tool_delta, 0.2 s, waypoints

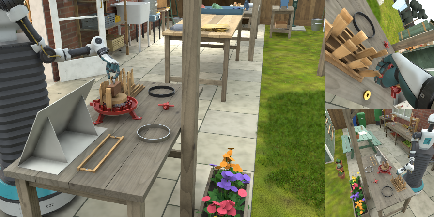R -316 620 1912, -9 94 -33, 96 -1 -28, 19, tips 15 30 125, 24 64 126, 6 64 125, -10 40 66, -21 39 59. Base. Camera 1509, 0 40 92, 100 1 0

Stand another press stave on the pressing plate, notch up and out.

R500500500500500500489t500506500i500494500m500495500r500500500l501499499
